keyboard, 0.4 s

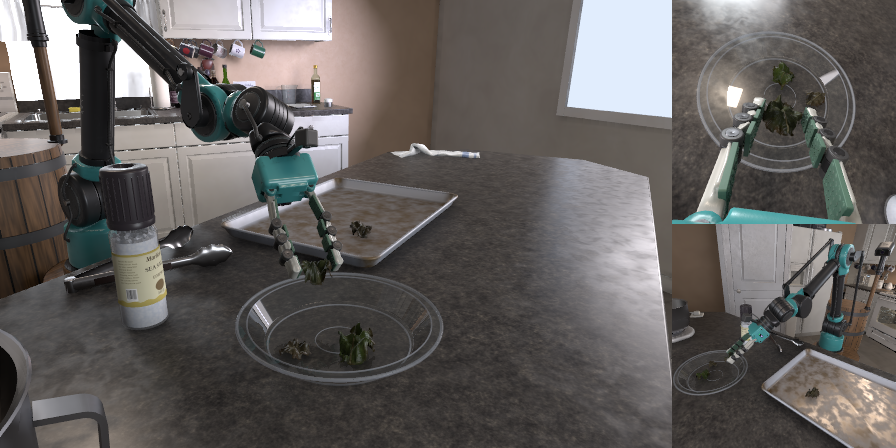R -31 254 591, 33 66 -68, -90 -1 -44, 47. Camera 338, 0 33 95, 100 0 0

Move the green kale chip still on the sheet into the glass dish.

> a4 f7 s39 e1 x1
